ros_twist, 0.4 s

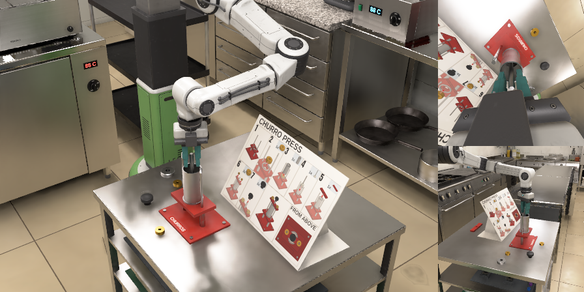R 649 -299 1041, 0 0 -100, -48 -88 0, 24. Base. Camera 1837 -976 1949, -71 46 -53, 55 83 -1

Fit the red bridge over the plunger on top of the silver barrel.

twist: {linear: {x: 0.001, y: 0.009, z: 0.130}, angular: {x: 0.00, y: 0.00, z: 0.01}}
gripper: {position: 0.024}
cmd_vel: {linear: {x: 0.000, y: 0.000}, angular: {z: 0.000}}
